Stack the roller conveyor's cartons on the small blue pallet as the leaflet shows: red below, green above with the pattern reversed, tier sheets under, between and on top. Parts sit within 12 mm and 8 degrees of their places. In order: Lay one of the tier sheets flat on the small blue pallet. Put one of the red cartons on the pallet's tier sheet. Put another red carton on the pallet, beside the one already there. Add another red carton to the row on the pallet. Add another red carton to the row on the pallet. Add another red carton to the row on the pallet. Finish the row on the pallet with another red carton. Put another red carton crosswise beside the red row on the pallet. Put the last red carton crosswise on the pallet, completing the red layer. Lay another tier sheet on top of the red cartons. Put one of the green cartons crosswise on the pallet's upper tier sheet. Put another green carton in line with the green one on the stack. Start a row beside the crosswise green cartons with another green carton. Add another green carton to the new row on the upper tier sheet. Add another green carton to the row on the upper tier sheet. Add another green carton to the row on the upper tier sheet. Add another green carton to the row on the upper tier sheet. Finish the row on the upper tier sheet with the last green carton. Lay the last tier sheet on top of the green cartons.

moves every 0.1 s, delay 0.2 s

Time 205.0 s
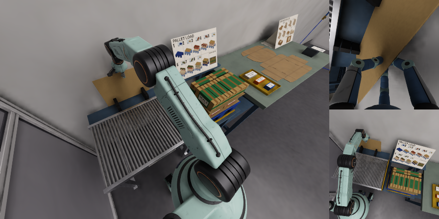C555 R428627417477590537453457577001t500489644i506505642m495504643e495552328 E469555

R505456496
R512456491
R525460479
R538466470
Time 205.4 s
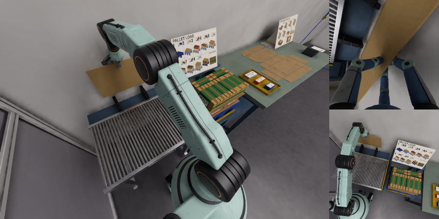C555 R429608417477590537453456577000t500490644i505504642m495504642e497547325 E469555

R548473465499500499500i479487483
R553482464498500499500m521488483
R556490466497500498500
R557495467496500497500
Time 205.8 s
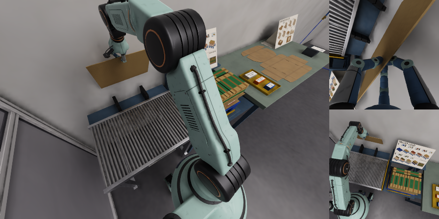C555 R443593406477590538453456576000t500490644i505503642m495503642e510527313 E469555

R557497468496501497500
R558498469496501498500
R559497472496500498500
R561495476
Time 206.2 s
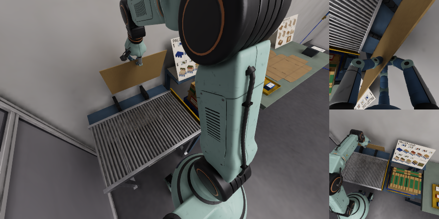C555 R465589392479591535452459578000t500489644i505503642m495503642e525513296 E469555

R564493484499500499500
R566491492501500500500
R566489501503500501500
R565488508504500502500
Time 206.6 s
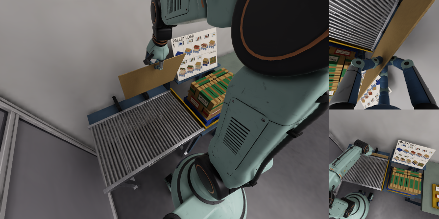C555 R494587380480593532452462579000t500489644i505503642m495503642e537507281 E469555

R566487512505501502500
R566487513505501502500
R565487513505500502500
R565487514505500502500
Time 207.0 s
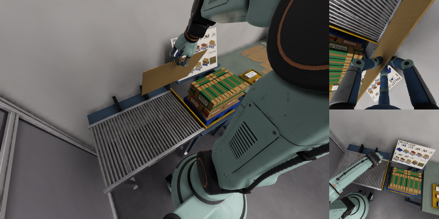C555 R522582382476590538454456577000t500489644i505503642m495503642e541505274 E469555

R565487514506501503500
R565487514506501503500
R565487513506500502500
R565489513506500503500
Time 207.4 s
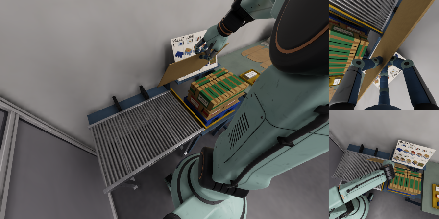C555 R550576387472585544456448573000t500489644i505503642m495503642e543506278 E469555

R565496511507501504500
R564504509509501505500
R557515505512500506500
R551525502513500507500
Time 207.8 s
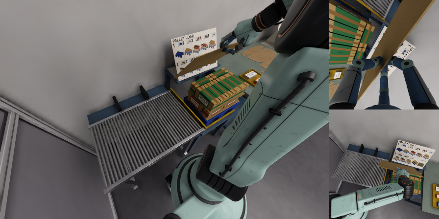C555 R579571393467579552459439568000t500489644i505503642m495503642e552508288 E469555

R543535499514501508500
R538541497515501508500
R534545495515501509500
R532546494515500509500
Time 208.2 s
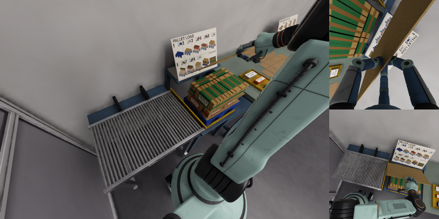C555 R601581394459564565467423555000t500489644i505503642m495503642e566513296 E469555

R530545495514500508500
R527543495513500508500
R520531497510500506500
R513520498507501503500
